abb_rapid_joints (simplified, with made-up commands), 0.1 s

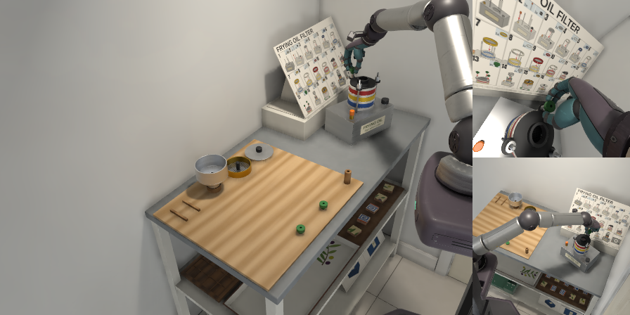R joints 67 59 12 51 3 36 -25, 449 -618 1109, -2 0 -100, 75 -66 -1, 23, tips 16 28 124, 24 66 125, 6 66 125, -10 40 66, -22 39 59. Torso joints 835. Base. Camera 198 854 1769, 39 -71 -59, -90 -42 -8
MoveAbsJ [67.1,58.5,12.4,51.5,3.4,36.4,-24.6], v10, fine, tool0;
g_MoveTo 22.9;
Set_thumb [15.6,28.2,123.9];
Set_index [24.1,66.1,124.9];
Set_middle [6.1,66.1,125.3];
Set_ring [-9.9,40.4,65.9];
Set_little [-21.6,39.2,59.4];
Set_torso [835.4];
Set_base [0.0,0.0,0.0];

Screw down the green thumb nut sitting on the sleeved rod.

MoveAbsJ [67.7,58.5,13.1,51.4,3.8,36.4,-25.2], v30, fine, tool0;
g_MoveTo 21.2;
Set_thumb [15.0,29.3,123.9];
Set_index [24.1,65.0,125.4];
Set_middle [6.1,68.0,125.2];
Set_ring [-9.9,40.5,65.9];
Set_little [-21.4,39.6,58.7];
Set_base [0.0,0.1,0.0];
